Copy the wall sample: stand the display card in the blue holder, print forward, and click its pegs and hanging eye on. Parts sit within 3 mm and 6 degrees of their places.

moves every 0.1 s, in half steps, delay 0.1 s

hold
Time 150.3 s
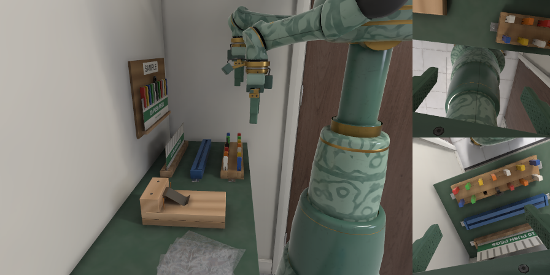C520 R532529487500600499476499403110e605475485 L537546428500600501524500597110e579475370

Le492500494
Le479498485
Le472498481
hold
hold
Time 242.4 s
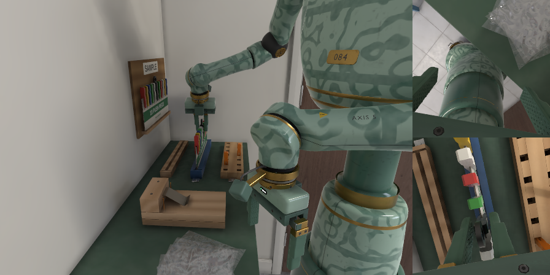C520 R496574481503597523599500487015e561494479 L530584341499600500462500592110e596512315

hold
hold
R500498500500500500525
hold
hold
hold
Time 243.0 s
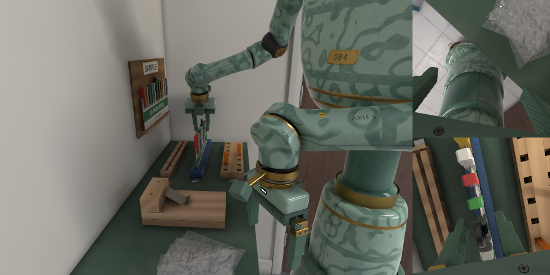C520 R496574482503597523599500487040e561494479 L530584341499600500462500592110e596512315

R501492498
R501476498
R502452501e513490511
R502428501
R513418499
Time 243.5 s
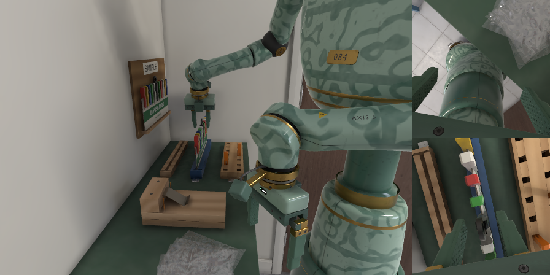C520 R496566482503597523599500487040e564492481 L530584341499600500462500592110e596512315

R534424496
R559448492
R578474491e572482508
R578492491
R560496493
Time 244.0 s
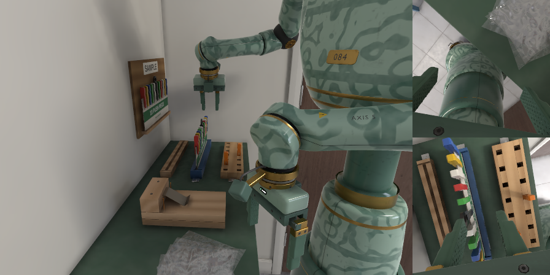C520 R509552480503597524599500487040e579486486 L530584341499600500462500592110e596512315

R536498495
hold
hold
hold
hold
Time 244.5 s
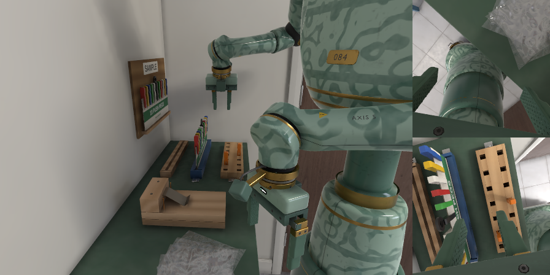C520 R516552479503597524599500487040e582485486 L530584341499600500462500592110e596512315

hold
hold
hold
hold
hold
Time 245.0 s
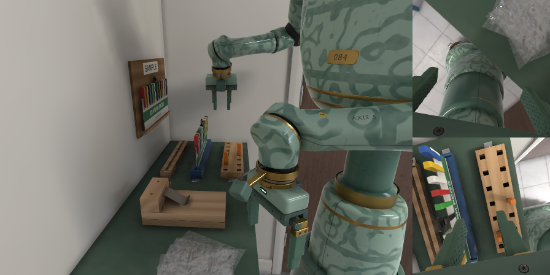C520 R516552479503597524599500487040e582485486 L530584341499600500462500592110e596512315

hold
hold
hold
hold
hold
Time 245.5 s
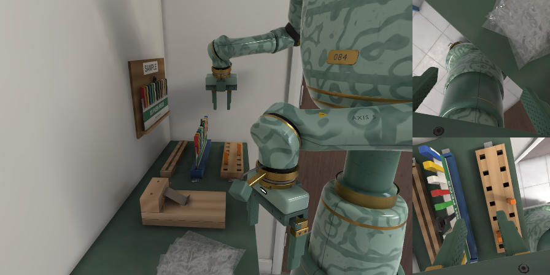C520 R516552479503597524599500487040e582485486 L530584341499600500462500592110e596512315

done
